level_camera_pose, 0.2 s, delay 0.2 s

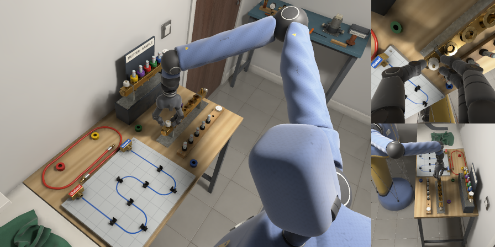R 8 985 878, 1 100 0, 97 -1 23, 30, tips 0 -27 177, 15 26 178, -15 26 178. Camera 1118, 7 75 66, 100 -9 0
R502746469501600500597499523030t500500500i500500500m500500500

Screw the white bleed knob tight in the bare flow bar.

R502746469500600500551500586030
